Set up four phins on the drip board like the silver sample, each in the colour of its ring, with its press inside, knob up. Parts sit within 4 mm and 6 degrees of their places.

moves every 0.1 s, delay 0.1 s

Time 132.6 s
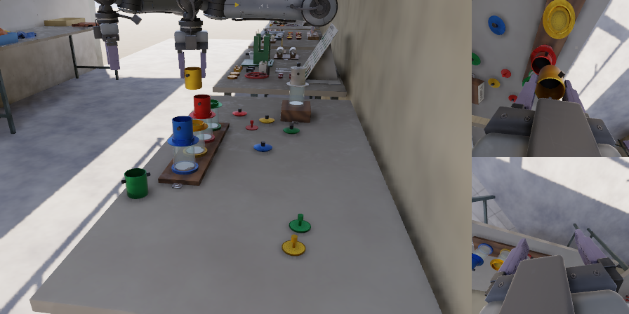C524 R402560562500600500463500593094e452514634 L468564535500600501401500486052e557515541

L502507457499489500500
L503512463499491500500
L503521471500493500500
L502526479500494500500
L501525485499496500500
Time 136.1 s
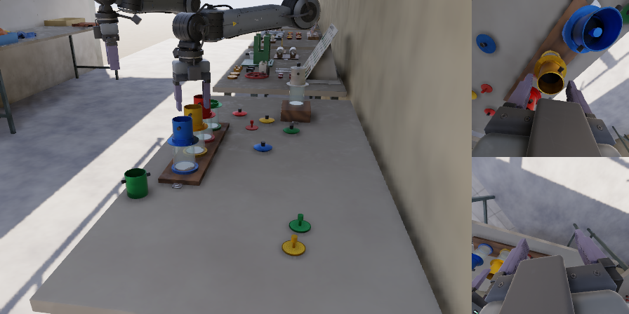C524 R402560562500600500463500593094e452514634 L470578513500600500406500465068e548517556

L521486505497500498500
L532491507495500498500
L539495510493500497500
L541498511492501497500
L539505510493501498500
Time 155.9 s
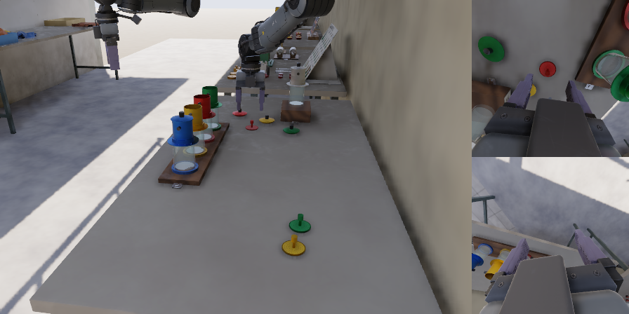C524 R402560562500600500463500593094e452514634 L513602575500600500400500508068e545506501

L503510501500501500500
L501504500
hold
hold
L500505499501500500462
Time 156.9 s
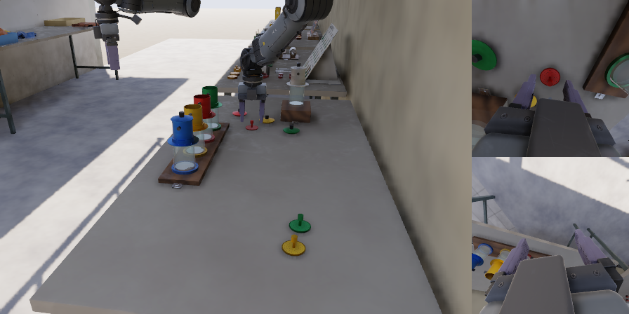C524 R402560562500600500463500593094e452514634 L514611575500600500400500509049e545508504

L500503500
hold
hold
L500500500500500500478
hold
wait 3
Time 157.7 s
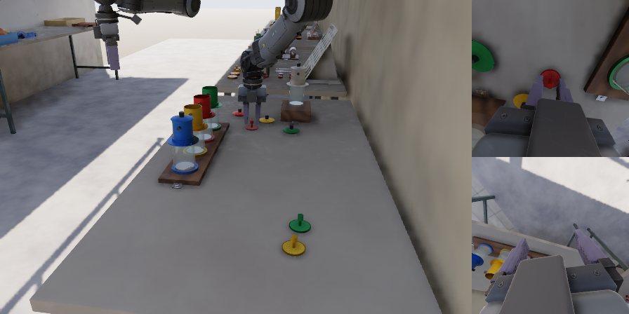C524 R402560562500600500463500593094e452514634 L514612575500600500400500509016e545509505

hold
L500499500
L500495500500500500496
L500489500
L495479502e498497493
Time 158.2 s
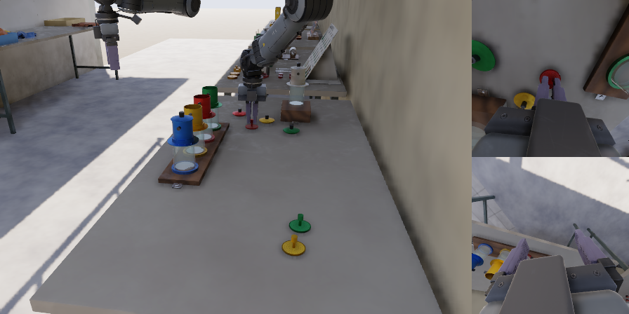C524 R402560562500600500463500593094e452514634 L514610575500600500400500509011e546508504

L489470505e497497493
L480464508e499499498
L474461510
L472459511
L472459510
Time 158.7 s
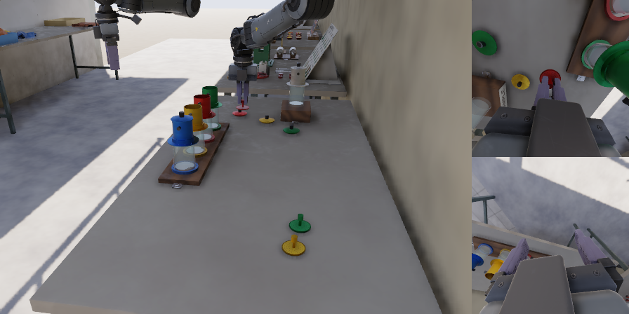C524 R402560562500600500463500593094e452514634 L503590580500600501400500509011e547508505

L473458508
L474458507
L476462505
L477467503
L473478500
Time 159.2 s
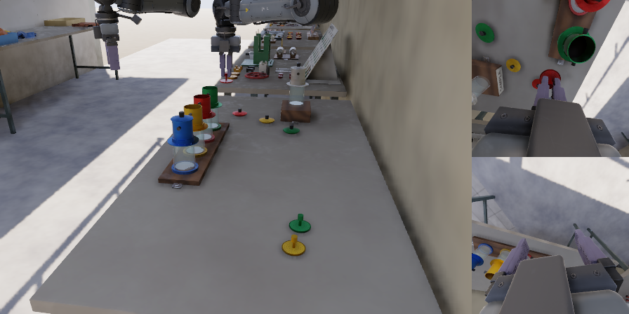C524 R402560562500600500463500593094e452514634 L489568583500600501400500509011e550512515

L468489497
L464496489
L464500478
L472502465
L483504456
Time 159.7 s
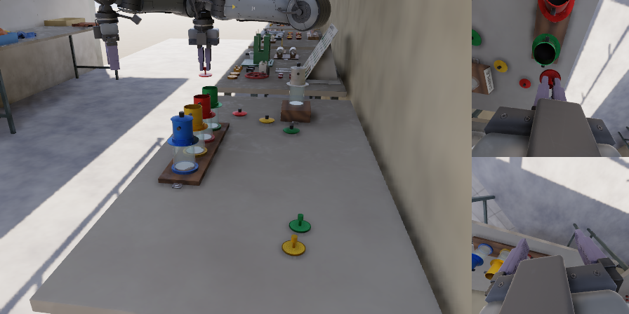C524 R402559562500600500463500593094e452514634 L472565575500600501400500509011e549516527

L493505451e523494517
L500505450e524492520
L505504454e522492520
L507504459e517493521
L507504467e512495519
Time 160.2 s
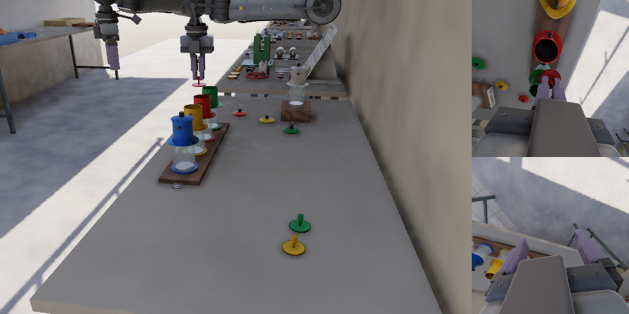C524 R402560562500600500463500593094e452514634 L472568548500600501400500509011e562512543

L507504474e507496515
L505503483e504498509
L503503490499500500500e502499505
L501502495e501500501
hold
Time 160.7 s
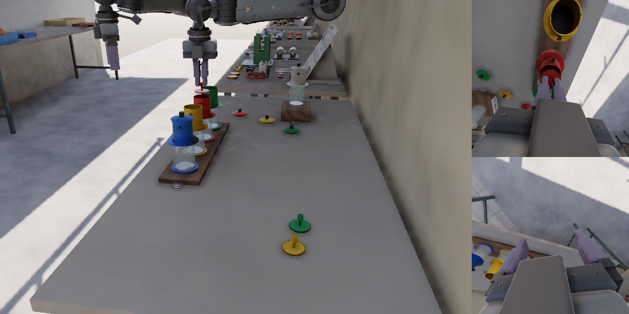C524 R402560562500600500463500593094e452514634 L474570540500600500400500509011e564511549

hold
hold
L500502500
L500506500
L500512500
L500516500
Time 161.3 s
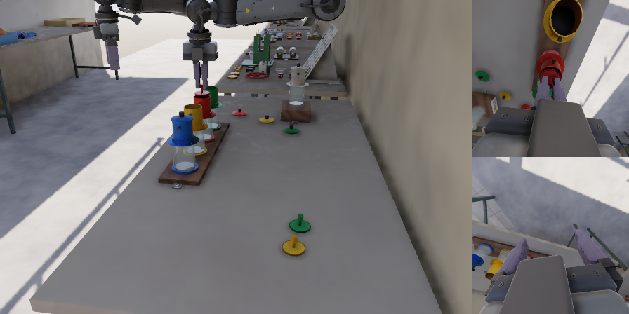C524 R402560562500600500463500593094e452514634 L474573539500600500400500509011e564511549

L500518500
L499518500
L499515500
L500511500
L500507500
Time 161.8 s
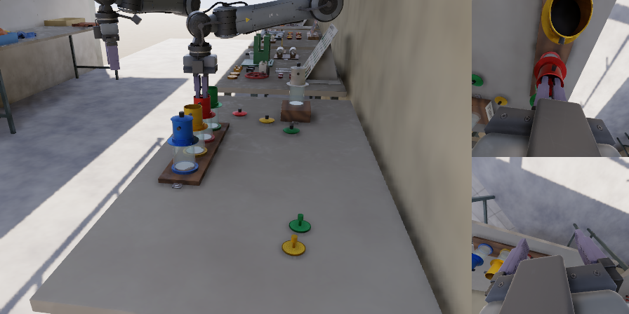C524 R402560562500600500463500593094e452514634 L474581539500600500400500509011e563512550

L500504500
L500502500
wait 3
L500500500500500500510
L500500500500500500505
hold
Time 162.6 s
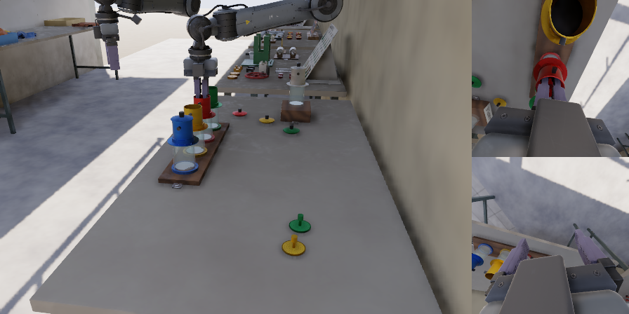C524 R402560562500600500463500593094e452514634 L474583539500600500400500509011e563512551

hold
hold
hold
L500497500
L500492500
L500485501
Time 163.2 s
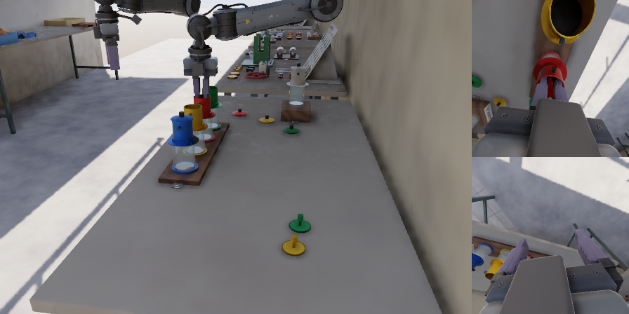C524 R402560562500600500463500593094e452514634 L474581539500600500400500509016e563512550

L500477502
L498477507
L496483517
L494490529
L493494540
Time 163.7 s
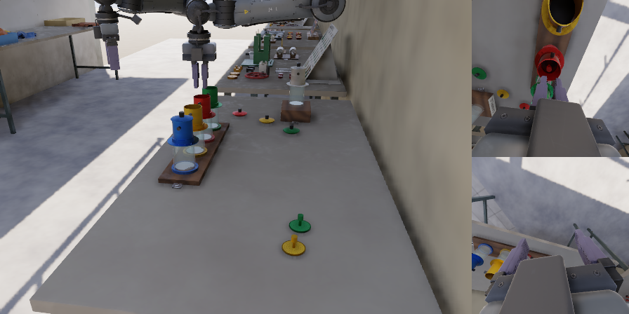C524 R402560562500600500463500593094e452514634 L473571545500600500400500509016e564511545

L495496548
L498497552
L503498552
L507498552
L511502548
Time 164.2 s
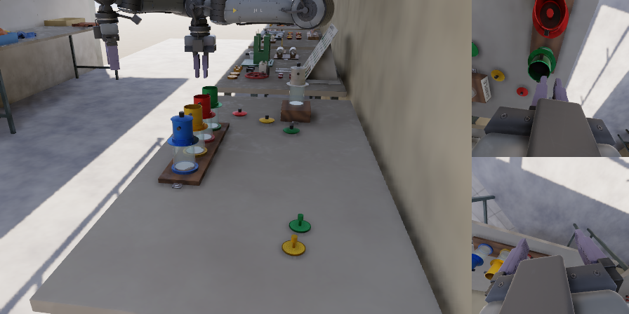C524 R402560562500600500463500593094e452514634 L473569574500600499400500509016e549516526

L513509543
L516518538
L519527536
L521532535
L523534533
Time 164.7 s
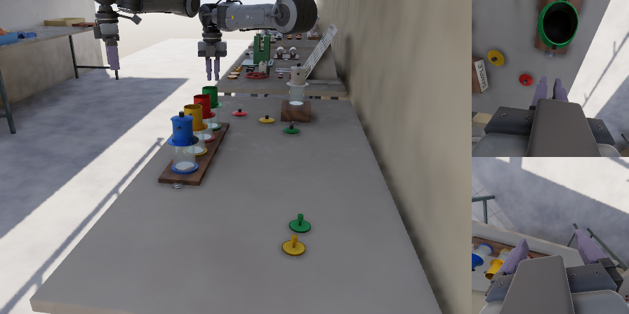C524 R402560562500600500463500593094e452514634 L482581595500600499400500509016e538518524

L526534530
L528534529
L528531526
L526528523
L523524517e494502510
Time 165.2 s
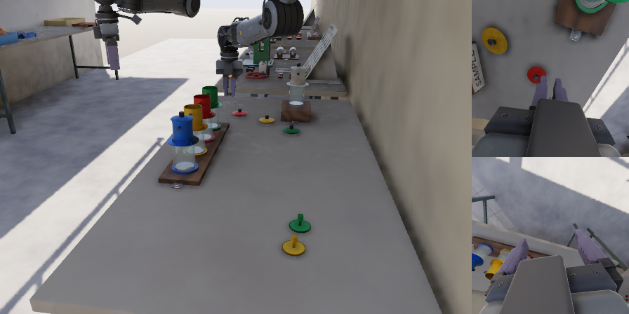C524 R402560562500600500463500593094e452514634 L495597609500600500400500509016e532520529

L519519513
L513513509
L510508507
L506504503
hold
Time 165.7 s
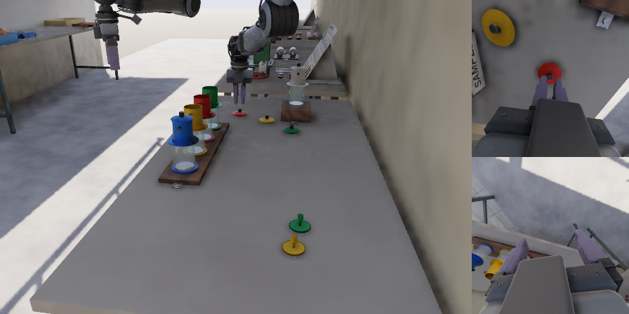C524 R402560562500600500463500593094e452514634 L503605614500600500400500509016e530521534

L500500501
hold
hold
hold
L500502500500500500516
L500504499
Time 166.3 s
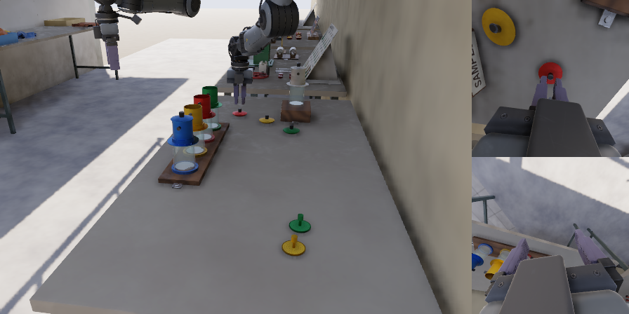C524 R402560562500600500463500593094e452514634 L503606615500600500400500509016e530521534

L500507499
L500511499
L500513500
L499514500
L499511500
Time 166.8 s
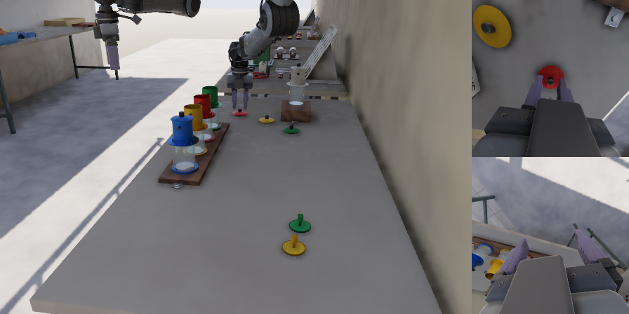C524 R402560562500600500463500593094e452514634 L503611615500600500400500509032e531521535

L500506500
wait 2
L500500500
hold
L500500500500500500477
L500500500
hold
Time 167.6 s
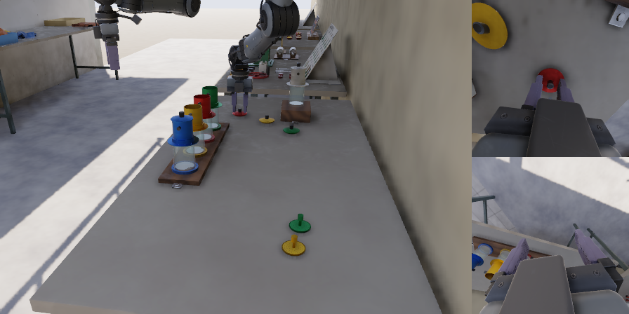C524 R402560562500600500463500593094e452514634 L503613614500600500400500509025e531521537

hold
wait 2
L500499500500500500495
L500495500
L499489499500500500504
L497480495
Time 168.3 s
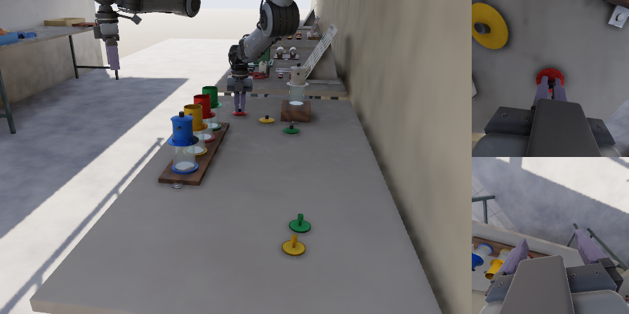C524 R402560562500600500463500593094e452514634 L503612615500600500400500509013e531521536

L495472490
L490467481
L486464475
L483462472
L483462471
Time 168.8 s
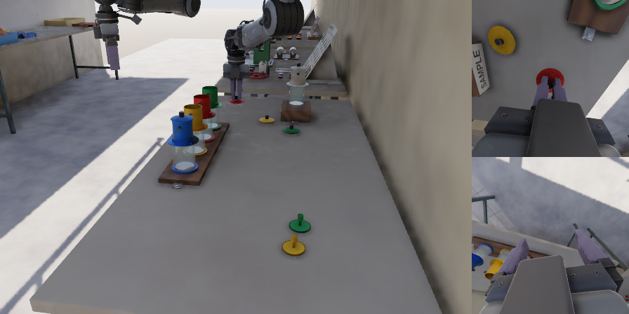C524 R402560562500600500463500593094e452514634 L499597607500600501400500509013e533519526

L483463470
L483465470
L485468472
L486473475e517494494
L488479480e515496498
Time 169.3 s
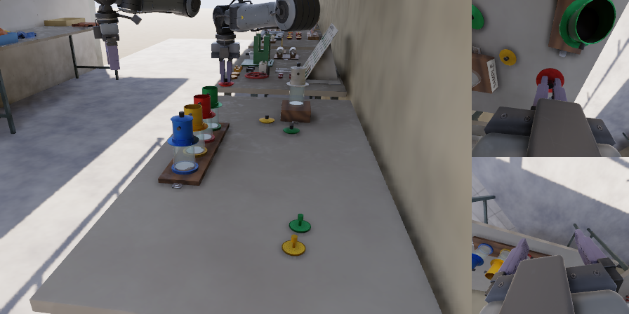C524 R402560562500600500463500593094e452514634 L490575590500600501400500509013e543514516

L491483484
L494489489
L496494493
L498497497
hold
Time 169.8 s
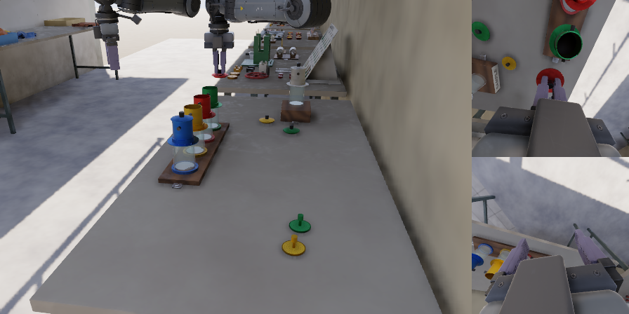C524 R402560562500600500463500593094e452514634 L486569583500600500400500509013e547513516

hold
hold
B499504496
B495514482
B489528464
